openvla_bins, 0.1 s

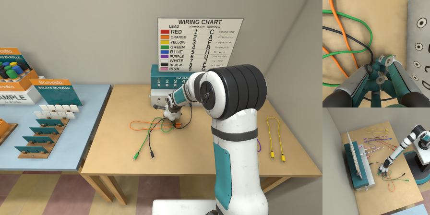R 59 63 934, -5 39 92, 91 -36 20, 13, tips 0 24 107, 11 -4 147, 6 10 147, 4 -7 126, 23 9 81. Base. Head 0 45. Camera 1557, 0 -71 -71

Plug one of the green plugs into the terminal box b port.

128 129 128 128 128 128 35 128 128 129 129 129 128 129 127 128 128 128 128 128 128 128 128 128 128 128 128
